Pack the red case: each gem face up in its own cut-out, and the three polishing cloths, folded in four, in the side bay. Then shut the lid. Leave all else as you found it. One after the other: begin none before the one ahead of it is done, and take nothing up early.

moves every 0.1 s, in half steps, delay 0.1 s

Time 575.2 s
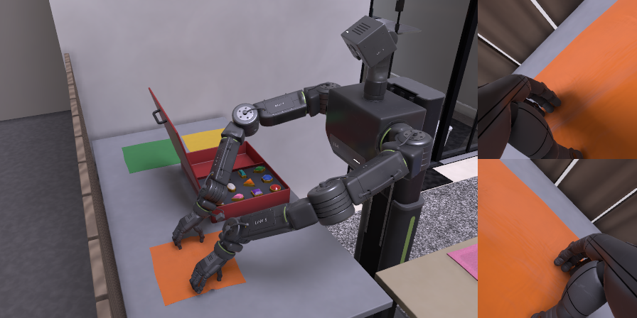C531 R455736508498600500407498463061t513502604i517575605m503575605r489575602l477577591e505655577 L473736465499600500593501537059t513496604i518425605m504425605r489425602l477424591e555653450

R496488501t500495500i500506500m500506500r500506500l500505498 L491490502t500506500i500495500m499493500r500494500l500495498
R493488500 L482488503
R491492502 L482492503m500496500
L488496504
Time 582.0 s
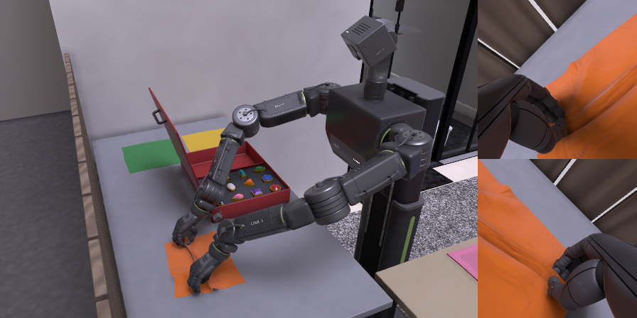C531 R453736508499600499407499463002t515539599i518551603m504557604r489557602l476559592e505656576 L469736465499600500593501537009t514466601i517446604m504443604r489441602l476440592e553655453

Rt499495503m500498501r500494500l500495500 Lt499521504i501485502m500491502
Rt499499501i500498500m500497500r500496500l501496500 Lt499509501i500490501m500494501
R500502500t500502500i500497500m500497500r500497500l501496500 Lt499506500
Rm500497500r500497500
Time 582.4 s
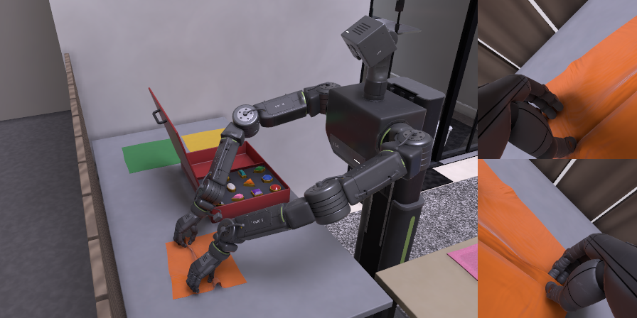C531 R453736508499600499407499463003t514535601i518549604m504554604r489551602l477553592e505656576 L469736465499600500593501537036t513483604i518432606m504436605r489436602l476435592e553655453

Rt500501500l500497500 Lt499505500i500499500
Rt500499501i500499500r500498500 Li500501500m499498501
Rt499497501i499500500r500498500l500498500 Li500502500
Ri500501500 Li500503500
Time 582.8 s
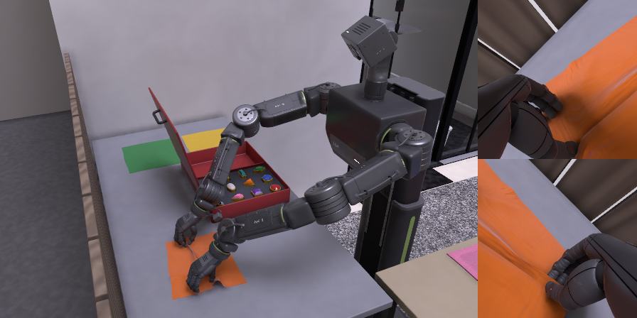C531 R453736508499600499407499463003t513534602i517549604m504552604r489548602l477550592e505656576 L469736465499600500593501537041t512487604i518432606m503435605r489436602l476435592e553655453

Rt499497501 Lt500500501m500499501
Rt500497501m500500501 Li500504499
Rt500497501
Rt500496501i500501501m500501501 Lt501499500m500499500
Ri500501501
Rt500496501i500502500m500502500r500501500l500501500 Lt501501500i500498500m500497500r500498500l500498500
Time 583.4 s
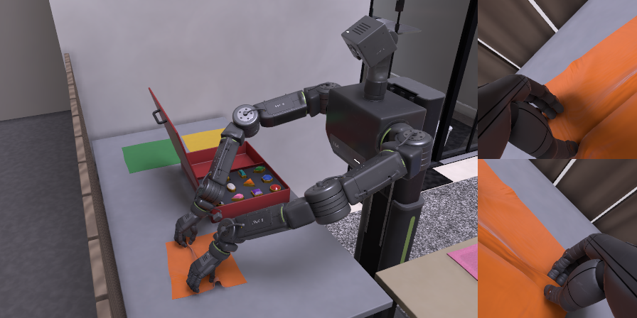C531 R453736508499600499407499463007t513531603i518550605m504552605r489547602l477549592e505656576 L469736465499600500593501537038t512486605i518437605m503435606r489436602l476435592e553655453

R503500500t500492502i500507501m500506501r500507500l499507500 L501502502
R501498502t500486501i500513500m500511500r500514500l499513500 L500500500
R501496502t500484501i500513500m500512500r500516500l500515500 L500498500t501502499m500498500
R501488502t500486500m500508500l500511499 L501490502
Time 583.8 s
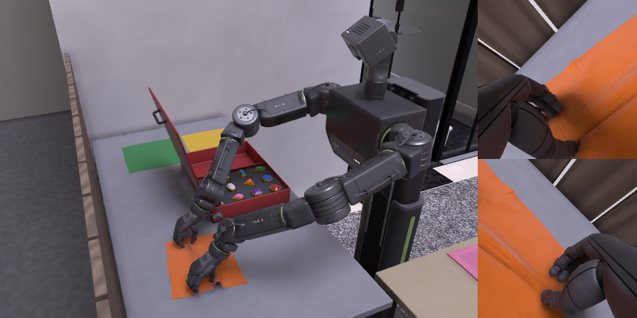C531 R453736508499600499407499463025t513522604i518559605m504560605r489557603l476559592e505656576 L469736465499600500593501537040t513487605i518435605m503434606r489434602l476433592e553655453

R503470500t500490500l501506499 L503470500t500501500
R514456502t500496500 L515456507t500499500m500501500
R536452511t500501500r500501500 L538454514
R563464521 L567466527m500502500
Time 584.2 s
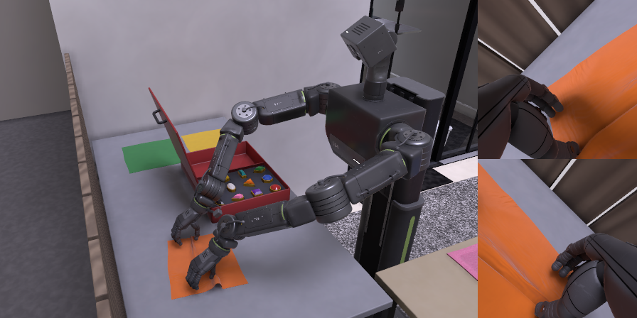C531 R455731508499600499407499463041t513511605i518565605m504565605r489565602l477567591e504652579 L470731465499600500593501537040t513487604i518435605m503433606r489434602l476433592e554651450

R585482532e490470554 L594486537e535462450
R593504536e495484554 L604506540t499500500
R586524536e497498537 L594524537
R569538529e501516529 L574538530
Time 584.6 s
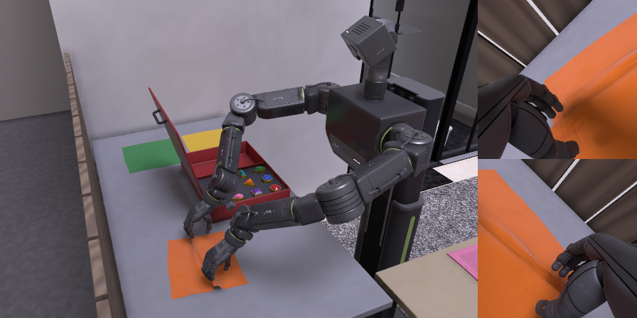C531 R467729513498600499407498463040t513513604i518565605m504565605r489566602l477567591e503649587 L484729471498600499593502537040t513487604i518435605m503435606r489434602l476433592e559647442

R545544521502500499500e502520513 L549544519
R527540510 L528540511
R514528505
L507514502
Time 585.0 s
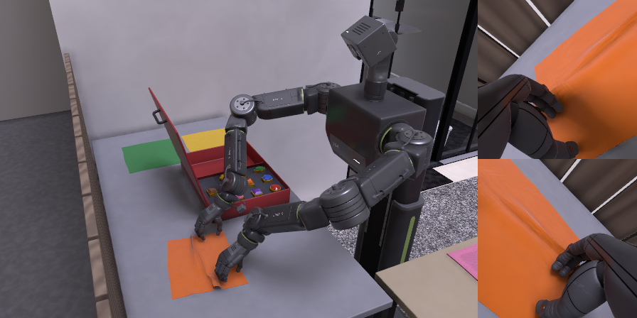C531 R473735515499600500407499463040t513513604i518565605m504565605r489566602l477567591e503652589 L490735473499600500593501537040t512487604i518435605m503435606r489434602l476433592e561650441

hold
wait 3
R501502502 L500502500
R501504502 L500504500
R501506502
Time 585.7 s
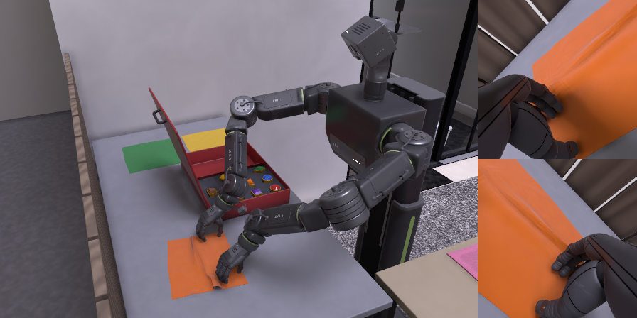C531 R473736515499600500407499463040t513513604i518565605m504565605r489566602l477567591e504653589 L490736473499600500593501537040t512487604i518435605m503435605r489434602l476433592e561650441

R500506500 L501506502
R500506500 Lm500499500
R503506500
R514506505 L514504505
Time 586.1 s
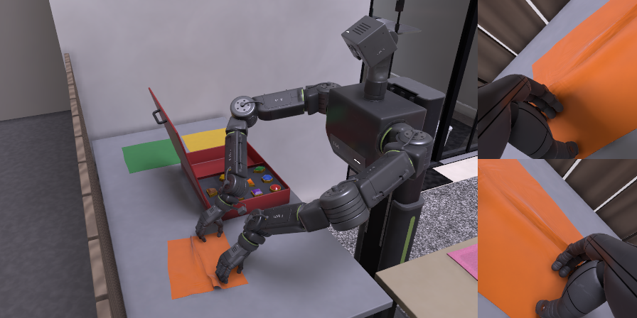C531 R473736515499600500407499463040t513513604i518565605m504565605r489566602l477567591e504653588 L490736473499600500593501537040t512487604i518435605m503435605r489434602l476433592e560650442

R527506510 L527504510t501499501
R539504516 L541504515
R547504517t499499500 L547504517
R549504519t499498500 L550504518t501503500
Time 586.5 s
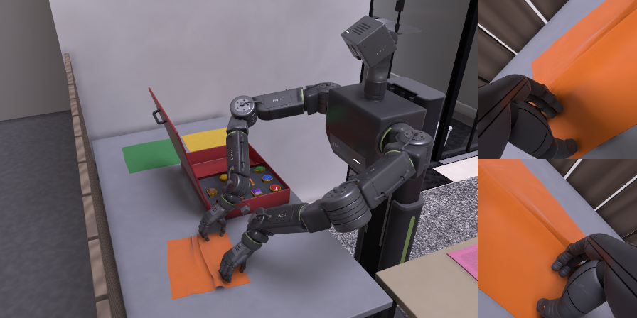C531 R477736517499600500407499463038t513515604i518565605m504566605r489566602l477567591e504653591 L494736475499600500593501537037t513484605i518435605m503434605r489434602l476433592e562651440

R550504518 L550506518
R550506518 L550506518t500504500
R551506519t500498501 L550504518
R551506519 L550504518t500504500
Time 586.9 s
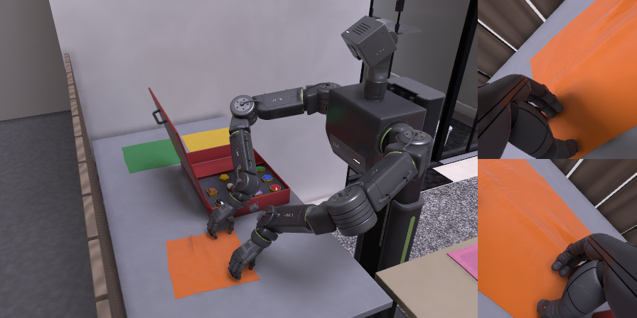C531 R484736519499600499407499463038t512514604i518565605m504566605r489566602l477567591e504654594 L501736477499600500593501537039t513486604i518435605m503434605r489434602l476433592e565651437

R551506519t501497501 L550506518
R550506520 L550506518t500503500
R549506519t501496500 L550506518
R550506520 L550506518
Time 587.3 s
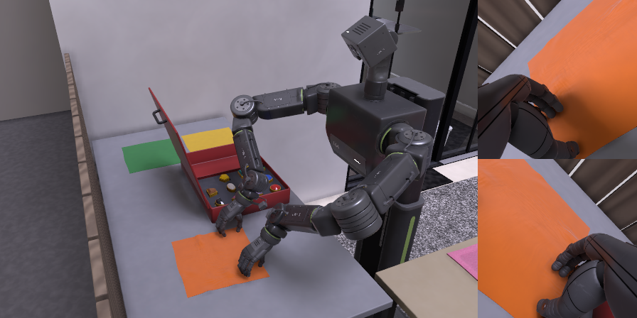C531 R492736522499600500407499463039t512514605i518565605m504566605r489566602l477567591e504655597 L508736480499600500593501537040t513487604i518435605m503434605r489434602l476433592e567652435

R550506518 L550506518
R551506519 L550506518
R551506519 L552506516t499501501m500501500
R551506519 L552506516
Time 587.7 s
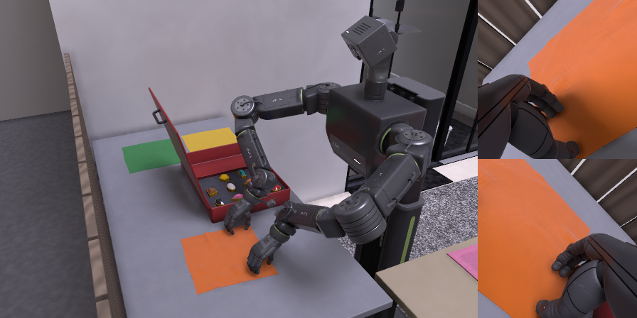C531 R499736525499600499407499463040t513513604i518565605m504566605r489566602l477567591e505657599 L515736482499600500593501537040t513487604i518435605m503434605r489434602l476433592e569654434

R549504519 L550506518
R538504514 L539506513
Lt500503500
hold
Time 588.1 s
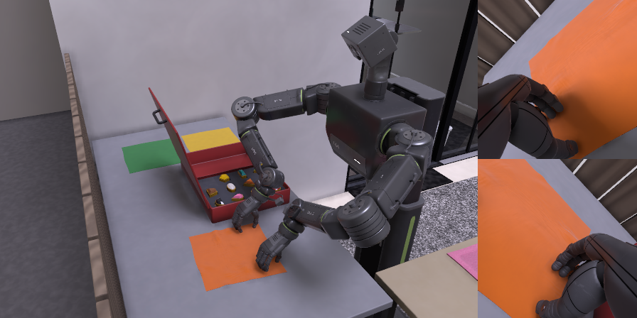C531 R505736527499600500407499463040t513513604i518565605m504566605r489566602l477567591e505658600 L522736485499600500593501537038t512486605i518435605m503435605r489434602l476433592e571655433

Lt501503500
Lt501503500
hold
Rt500496500i500502500m500502500r500502500l500503500 L503504500t501505500i500498500m500498500r500498500l500497500
R497488500t500495500 L496488498t501506500m500497500
R488472497l500502500 L485470493498502501500r500498500
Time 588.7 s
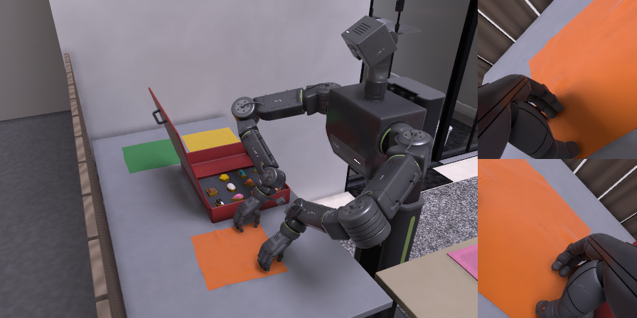C531 R505736527499600500407499463042t513512604i518566605m503566605r489567602l477569592e505658600 L522736485499600500593501537041t513488605i518434605m503434605r489433602l476431592e571655433

R463458487498504501500t500498500e493466500 L459458481498504501500e498458494
R439458481500508500500t500501500e492462493 L433458470498508501500t500498500e493452498
R418478473500510500500t500502500e493472480 L412480461500510500500e488462504
R410504469500512500500t500502500e495490474 L402502458500512500500e483480510
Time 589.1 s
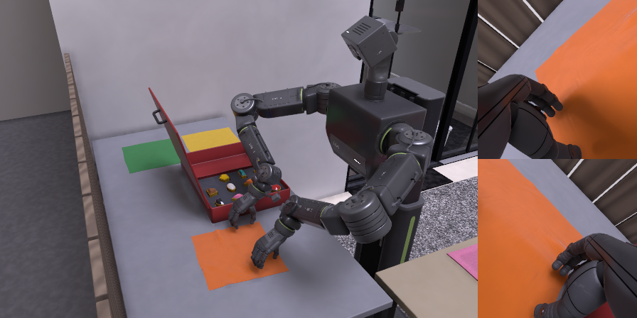C531 R498730525499600500406499466045t513509604i518567605m503567605r489568602l477570591e504654600 L514730481499600499594501534045t513491605i518433605m503432605r489432602l476430592e570649432

R424528474e498508474 L417528462500510500500
R447542482498508501500e501522474 L440542472t499499500
R471538491 L467540485
hold
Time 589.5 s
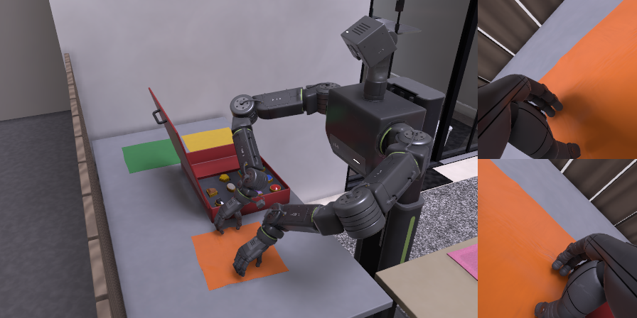C531 R488734521500600500405499470044t513510605i518567605m503567605r489568602l477570591e504656596 L503735476500600499595500530044t513489605i518433605m503432605r489432602l476430592e567651435

hold
hold
hold
hold
R500502500
